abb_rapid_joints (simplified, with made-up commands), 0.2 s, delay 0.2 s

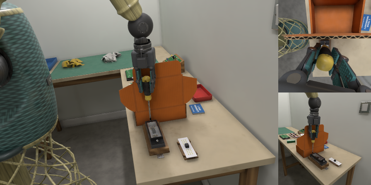R joints 156 -13 15 126 18 -28 112, 562 -39 213, 0 5 -100, 94 -34 -2, 31. Torso joints 658. Camera 456 -809 549, 9 90 -42, 98 -15 -12
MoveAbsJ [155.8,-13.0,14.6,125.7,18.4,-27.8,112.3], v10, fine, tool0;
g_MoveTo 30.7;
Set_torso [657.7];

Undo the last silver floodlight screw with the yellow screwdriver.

MoveAbsJ [154.4,-9.2,16.7,125.8,8.7,-26.5,98.1], v80, fine, tool0;
g_MoveTo 21.5;
